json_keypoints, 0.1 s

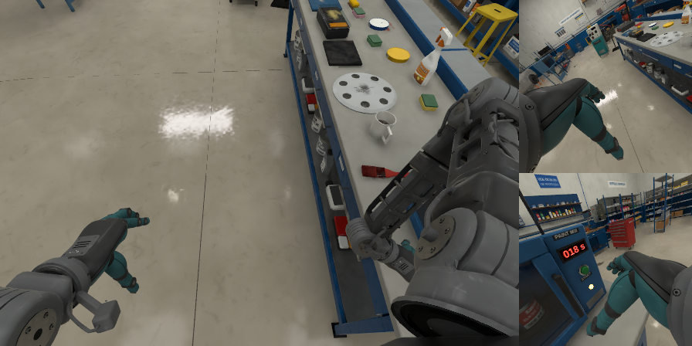R -72 -460 1092, -45 -63 -63, -86 49 13, 96, tips 15 -16 120, 22 111 122, 4 111 123, -13 111 119. L 457 -43 1338, -1 -14 -99, -64 76 -9, 96, tips 15 12 123, 21 -106 124, 4 -106 125, -13 -107 122. Base. Camera 200 -58 1795, 31 -46 -83, -82 -57 0
{"right": {"points": [-18.5, -384.3, 1168.3, -22.3, -488.1, 1084.9, -122.5, -431.7, 1099.8], "thumb": [15.3, -16.4, 120.5], "index": [21.5, 110.5, 121.8], "middle": [3.6, 110.7, 122.6], "ring": [-12.7, 111.0, 119.2]}, "left": {"points": [459.1, -26.4, 1456.7, 420.3, 1.7, 1332.3, 494.5, -86.8, 1343.3], "thumb": [15.0, 12.0, 123.1], "index": [21.1, -105.6, 124.2], "middle": [4.0, -106.2, 125.3], "ring": [-12.6, -106.9, 121.5]}, "base": [0.0, 0.0, 0.000]}

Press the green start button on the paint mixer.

{"right": {"points": [-4.5, -363.7, 1176.1, -8.5, -467.8, 1092.9, -108.7, -411.2, 1107.9], "thumb": [15.2, -17.0, 120.5], "index": [21.2, 110.3, 121.6], "middle": [3.6, 110.5, 122.7]}, "left": {"points": [459.3, -26.1, 1456.9, 420.5, 1.9, 1332.5, 494.7, -86.6, 1343.5]}, "base": [0.1, -0.1, 0.000]}
